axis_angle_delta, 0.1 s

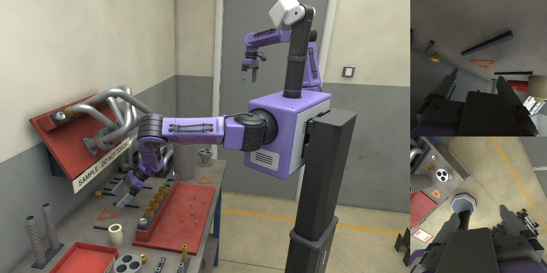R 468 -379 1267, 0 0 -100, 0 -100 0, 94. L 557 432 861, 30 67 -68, -94 34 -8, 88. Base. Camera -348 932 1523, 61 -71 -36, -75 -66 2

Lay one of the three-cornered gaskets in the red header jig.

right position: 0.0 0.0 0.0
left position: 0.7 1.6 -1.4; rotation: 0.75 0.56 -0.35 5.8
base: 0.0 0.0 0.0
